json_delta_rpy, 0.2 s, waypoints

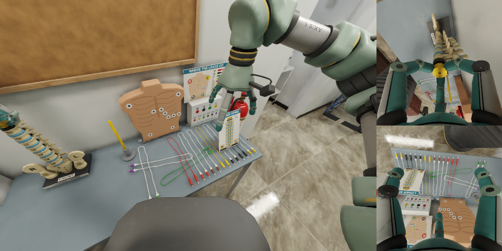R 432 -132 1180, 0 0 -100, 0 100 0, 142, tips 0 -82 147, 71 41 147, -71 41 147. L 430 624 1128, 0 0 -100, 79 61 0, 22, tips 0 19 132, 13 -12 132, -19 -7 132. Base. Camera 108 1 1429, 72 -1 -69, -2 -100 0

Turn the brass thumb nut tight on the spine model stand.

{"right": {"position": {"x": 0.2, "y": -0.3, "z": -0.1}, "thumb": {"thumb_x": 0.0, "thumb_y": 0.1, "thumb_z": 0.0}, "index": {"index_x": -0.1, "index_y": -0.1, "index_z": 0.0}}, "left": {"position": {"x": 1.4, "y": -0.5, "z": 1.0}, "rotation": {"roll": -0.1, "pitch": 0.0, "yaw": -8.5}, "grip": 0.05, "thumb": {"thumb_x": 0.0, "thumb_y": -12.1, "thumb_z": -8.0}, "index": {"index_x": -14.0, "index_y": 15.0, "index_z": -14.0}, "middle": {"middle_x": 21.4, "middle_y": 7.8, "middle_z": -15.0}}}
